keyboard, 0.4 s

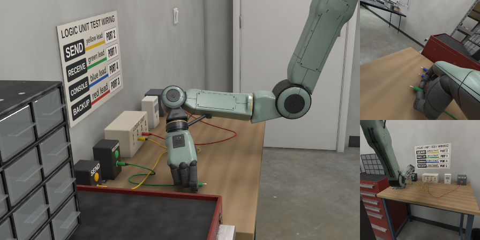R 16 578 1066, 16 99 -1, -3 0 -100, 0, tips 23 43 128, 25 68 130, 8 53 82, -13 48 73. Base. Camera 1438, -1 33 94, 100 4 0

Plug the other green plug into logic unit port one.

> r19 thumb 0 1 0 index 0 -1 0 middle 0 0 -3 ring 0 1 -4
